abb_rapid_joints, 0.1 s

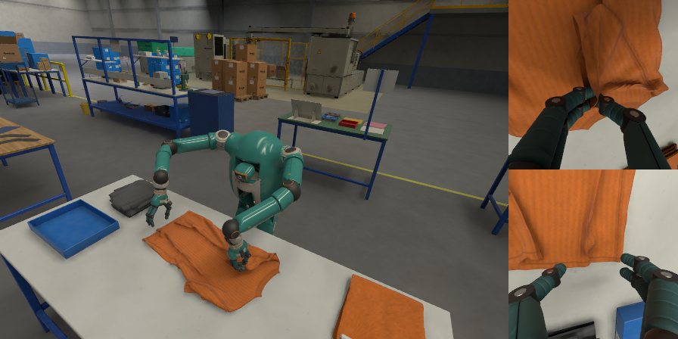R joints 80 61 -69 90 78 -75 47, 567 -246 94, 21 1 -98, 98 1 21, 79, tips 0 -49 145, 12 47 147, -12 47 147. L joints 92 45 -88 56 101 -89 7, 554 261 69, -23 9 -97, -90 36 24, 0, tips 0 6 145, 12 -1 145, -12 -5 148. Torso joints 471. Base. Camera 1189 656 909, -78 -44 -45, -52 86 5
T_ROB_R: MoveAbsJ [80.1,60.7,-69.2,89.5,78.3,-74.8,46.7], vmax, fine, tool0;
T_ROB_R: g_MoveTo 79.2;
T_ROB_R: Set_thumb [0.0,-48.8,145.2];
T_ROB_R: Set_index [11.5,47.4,146.7];
T_ROB_R: Set_middle [-11.5,47.5,146.8];
T_ROB_L: MoveAbsJ [91.6,45.4,-88.2,56.4,101.5,-88.9,7.0], vmax, fine, tool0;
T_ROB_L: g_MoveTo 0.0;
T_ROB_L: Set_thumb [0.0,5.7,145.4];
T_ROB_L: Set_index [11.5,-0.8,145.4];
T_ROB_L: Set_middle [-11.5,-4.7,148.1];
Set_torso [470.9];
Set_base [0.0,0.0,0.0];

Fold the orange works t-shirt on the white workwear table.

T_ROB_R: g_MoveTo 79.8;
T_ROB_R: Set_thumb [0.0,-49.1,145.2];
T_ROB_R: Set_index [11.5,47.8,146.7];
T_ROB_R: Set_middle [-11.5,47.9,146.8];
T_ROB_L: MoveAbsJ [91.4,45.4,-88.1,55.8,101.3,-88.9,6.3], vmax, fine, tool0;
T_ROB_L: g_MoveTo 0.3;
T_ROB_L: Set_thumb [0.0,-25.3,124.5];
T_ROB_L: Set_index [11.5,18.7,133.3];
T_ROB_L: Set_middle [-11.5,23.7,130.7];
Set_base [-0.1,0.1,0.0];
